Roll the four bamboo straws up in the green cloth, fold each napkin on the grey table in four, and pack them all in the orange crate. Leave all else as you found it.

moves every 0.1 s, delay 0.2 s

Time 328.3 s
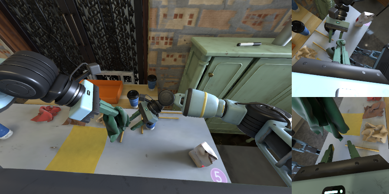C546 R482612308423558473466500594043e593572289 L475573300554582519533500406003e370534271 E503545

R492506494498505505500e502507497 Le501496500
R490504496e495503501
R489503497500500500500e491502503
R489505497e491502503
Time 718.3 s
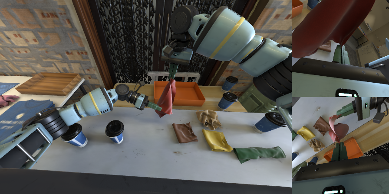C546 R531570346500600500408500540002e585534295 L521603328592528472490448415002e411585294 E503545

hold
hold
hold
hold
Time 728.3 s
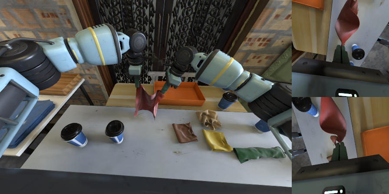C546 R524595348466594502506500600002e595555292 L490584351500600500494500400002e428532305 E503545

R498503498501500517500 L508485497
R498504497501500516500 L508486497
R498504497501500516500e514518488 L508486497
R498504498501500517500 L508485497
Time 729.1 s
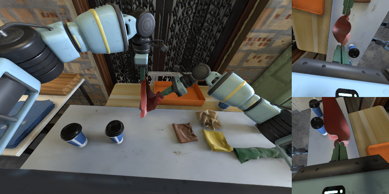C546 R522598346426567504505500600002e607572282 L497570348500600500494500400002e435525303 E503545

R502499499500500504527
R503497500
R506497500500500500511
R518496499 L500500500
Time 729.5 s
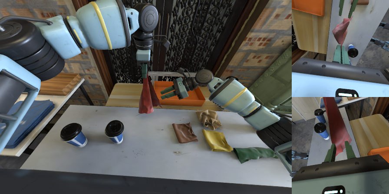C546 R522598345416555504505500600030e609578278 L500567347500600500494500400002e437523303 E503545

R530496498500500500510
R535495498
R533495498e516492490
R520497499e510493494
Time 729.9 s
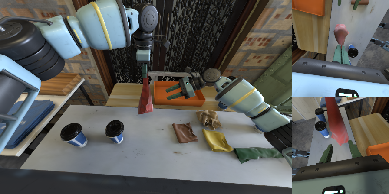C546 R531596345417555505506500600050e613577276 L500567347500600500494500400002e437523303 E503545

R507498500e503498498
hold
hold
hold
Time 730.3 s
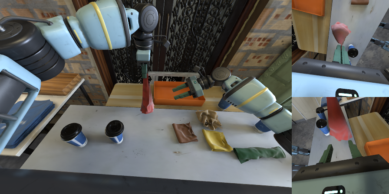C546 R538595344416555505505500600050e617575273 L500567347500600500494500400002e437523303 E503545

R500500500
L500499500
hold
hold
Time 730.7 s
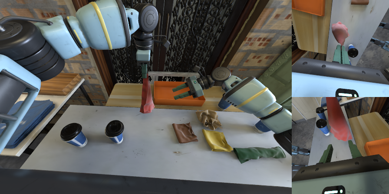C546 R538595344417555504505500600050e617575273 L500567347500600500494500400002e437523303 E503545

hold
hold
hold
hold
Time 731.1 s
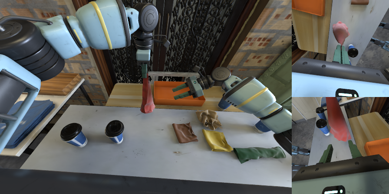C546 R538595344417555504505500600050e617575273 L500566347500600500494500400002e437523303 E503545

hold
hold
hold
hold
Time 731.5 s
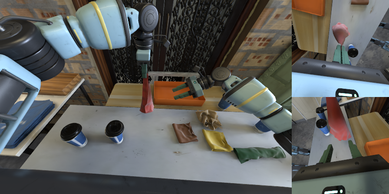C546 R538595344417555504505500600050e617575273 L500566347500600500494500400002e437523303 E503545

hold
hold
hold
hold
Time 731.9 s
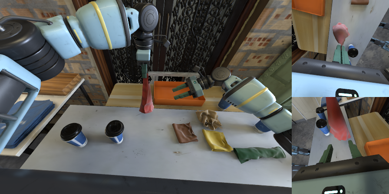C546 R538595344417555504505500600050e617575273 L500566347500600500494500400002e437523303 E503545

hold
hold
hold
hold
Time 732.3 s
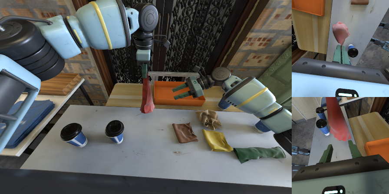C546 R538595344417555504505500600050e617575273 L500566347500600500494500400002e437523303 E503545

hold
hold
hold
L500499499500492500500
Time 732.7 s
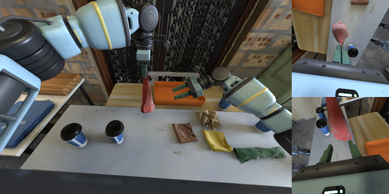C546 R538595344417555504505500600050e617575273 L500566347500600500494500400002e437523303 E503545

L500499498500485500500
L500499497500482500500
L500499497500482500500
L500499497500482500500
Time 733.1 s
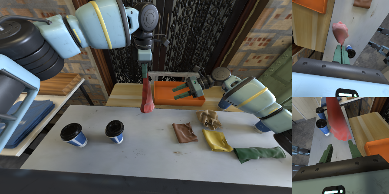C546 R538595344417555504505500600050e617575273 L500566346500600500508500400002e437523303 E503545

L500499497500482500500e498495498
L500499497500481500500
L500499497500481500500
L500499497500482500500
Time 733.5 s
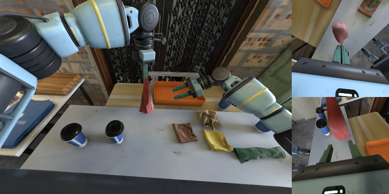C546 R538595344417555504505500600050e617575273 L500566345500600500535500406002e436521302 E503545

L500499497500482500500
L500499497500482499500
L500499498500482499500e498494498
L500499498500482500500
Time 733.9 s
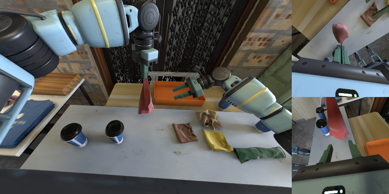C546 R538595344417555504505500600050e617575273 L500565344500600500557500418002e436520302 E503545

L500499497500482500500
L500499497500482500500
L500499497500482500500
L500499497500482500500
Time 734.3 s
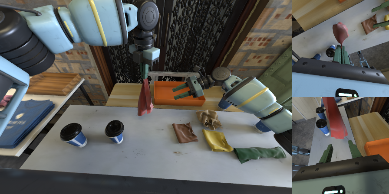C546 R538595344417555504505500600050e617575273 L500565343500600500577500436002e435518301 E503545

L500499497500482500500
R498502499501501501500 L500499497500482500500
R496504498503503502496 L500499497500482500500e499495498
R496506498504503503500 L500499497500481500500
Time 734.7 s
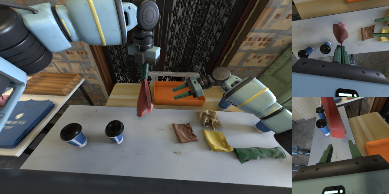C546 R538595344416555505506500600050e617575273 L500564341500600500593500462002e434517301 E503545

R496505498504503504500 L500499497500481500500
R495506498503503504500 L500500497500481500500
R495505498503502503495 L500498497500481500500e499494498
R496505498504502503500 L500498497500481500500
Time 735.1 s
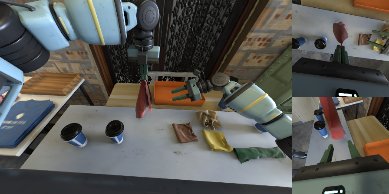C546 R536598344414550511510495599046e619578270 L500564340500600500600500490002e434516300 E503545

R496505498504503504500 L500499497500481500500
R495507497503503504500 L499501497500481500500
R495504498504503503496 L500498498500482500500
R495504498504503503500 L500498497500482500500e500492496
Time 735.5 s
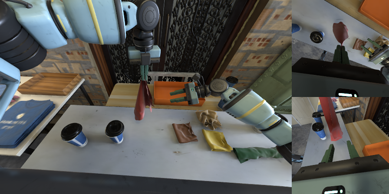C546 R534601343412545517514491599041e619582267 L500564339500600500598500519002e434515300 E503545

R496506498503502504500 L500499497500481500500
R496506498503502504500 L500499497500481500500
R495504498504503503493 L500499497500481500500
R495505497504503503500 L499499497500481500500
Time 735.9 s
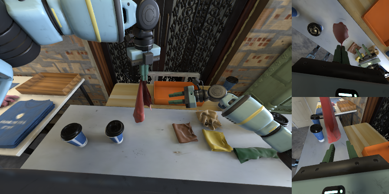C546 R532602342411540522518487597037e620585263 L499563338500600500591500542002e433512299 E503545

R496505498504503504500 L500499497500481500500
R496505498503502504500 L500499497500481500500
R496504498503502503500 L500499497500483500500e500494497
R497503499 L500499498501489500500
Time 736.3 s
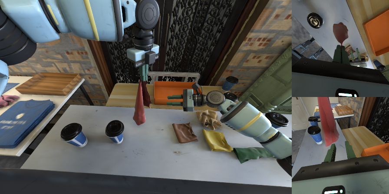C546 R530604341410533529524482595030e620589260 L499563336500600500572500569002e433510298 E503545

hold
L500500500500500500500
hold
hold
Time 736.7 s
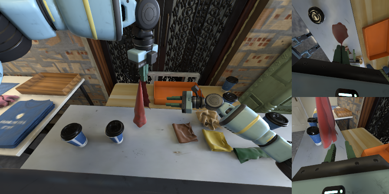C546 R529605340410530531525480595030e620591258 L499563336500600500562500578002e433509297 E503545

hold
hold
hold
hold
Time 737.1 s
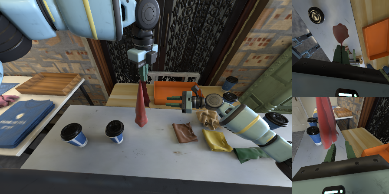C546 R529605340410531530525480595030e620591258 L499563336500600500563500578002e433509297 E503545

hold
hold
hold
hold
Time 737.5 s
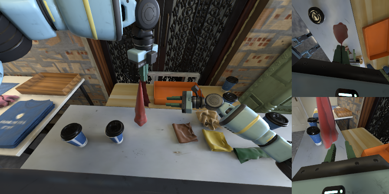C546 R529605340410531530525480595030e620591258 L499563336500600500563500578002e433509297 E503545

hold
hold
hold
hold
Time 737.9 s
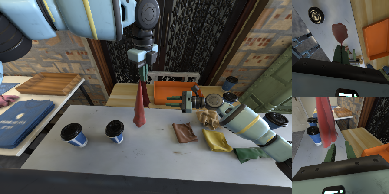C546 R529605340410531530525480595030e620591258 L499563336500600500563500578002e433509297 E503545

hold
hold
hold
hold
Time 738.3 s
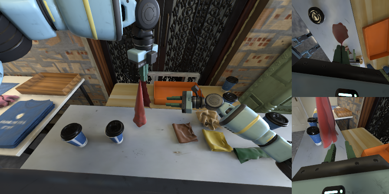C546 R529605340410531530525480595030e620591258 L499563336500600500563500578002e433509297 E503545

hold
hold
hold
hold
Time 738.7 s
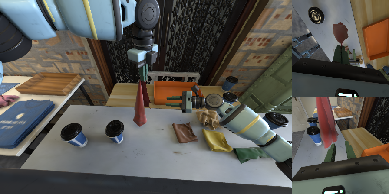C546 R529605340410531530525480595030e620591258 L499563336500600500563500578002e433509297 E503545

hold
hold
hold
hold
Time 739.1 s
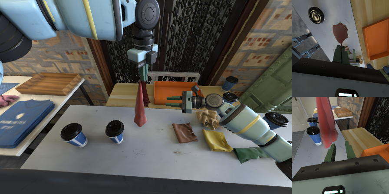C546 R529605340410531530525480595030e620591258 L499563336500600500563500578002e433509297 E503545

hold
hold
hold
hold
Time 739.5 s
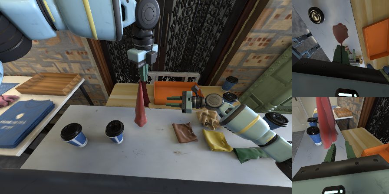C546 R529605340410531530525480595030e620591258 L499563336500600500563500578002e433509297 E503545

hold
hold
hold
hold
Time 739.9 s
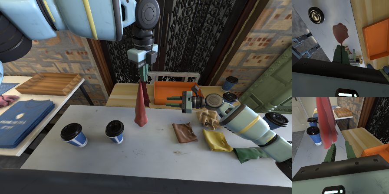C546 R529605340410531530525480595030e620591258 L499563336500600500563500578002e433509297 E503545

hold
hold
hold
hold
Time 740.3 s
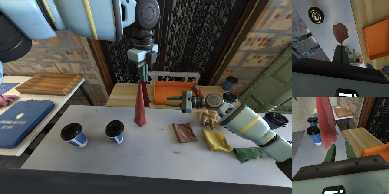C546 R529605340410531530525480595030e620591258 L499563336500600500563500578002e433509297 E503545

hold
hold
hold
hold
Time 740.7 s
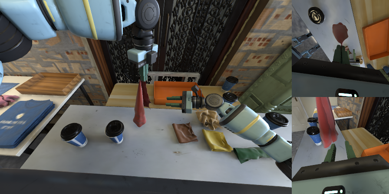C546 R529605340410531530525480595030e620591258 L499563336500600500563500578002e433509297 E503545

R489502503500496497500
R477505507500492494500
R472506509500490493500
R473506508500490492500e478492529
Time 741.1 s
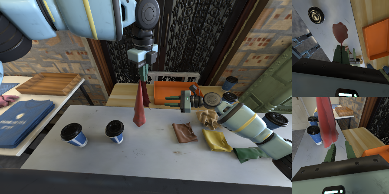C546 R526606341410533527521479596030e618591260 L499563336500600500563500578002e432509297 E503545

R474505508500490492500
R475505508500491492500
R479506505500495495500
R483507503
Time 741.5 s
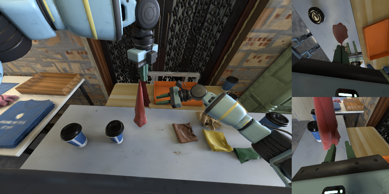C546 R514608345411543513504478598030e608588272 L499562336500600500563500578002e433509297 E503545

R486508501
R487507501
R486507502
R486507502
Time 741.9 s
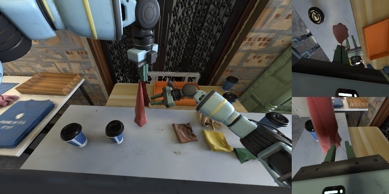C546 R507611346412546511500478598030e601588277 L499562336500600500563500578002e433509297 E503545

R492505501
hold
hold
hold
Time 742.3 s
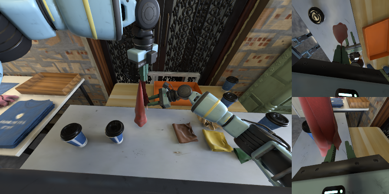C546 R503613347412546511500478598030e597590279 L499562336500600500563500578002e433509297 E503545

hold
hold
hold
R500501500
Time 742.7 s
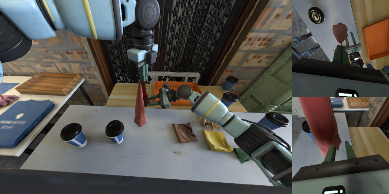C546 R503613347412546511501478598030e597590279 L499562336500600500563500578002e433509297 E503545

R500504501
R500507502
R500506502
hold
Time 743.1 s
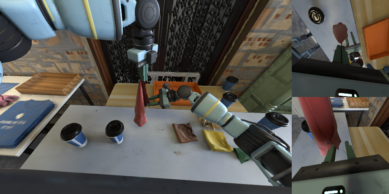C546 R503615347412546511501478598030e597590279 L499562336500600500563500578002e433509297 E503545

hold
R500500499500500500493
hold
hold
